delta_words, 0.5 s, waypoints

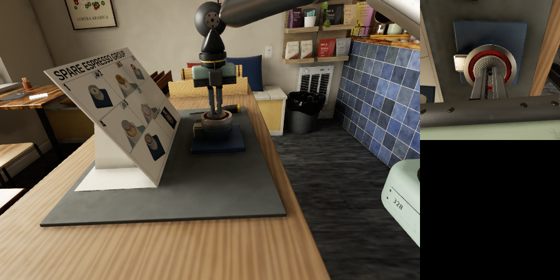R 2 218 600, 0 100 0, 99 0 10, 7. Camera 1166, -3 46 89, 100 7 0

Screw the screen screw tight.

R right 0 cw 59 close 7
